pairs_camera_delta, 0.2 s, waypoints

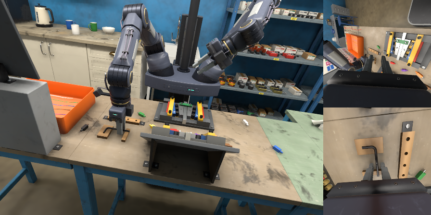R -160 85 722, -10 84 53, 14 -51 85, 21. L 149 -161 751, -77 49 42, 63 71 33, 24. Base. Camera 487, 10 -85 -52

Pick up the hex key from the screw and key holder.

R: position x=+0 y=+0 z=+0 rotation rx=+0.0 ry=-0.4 rz=-0.3 grip=-21 | L: position x=-1 y=+0 z=+0 rotation rx=-0.2 ry=+0.7 rz=+0.0 | base forward=-1 left=+0 turn_left=+0.0
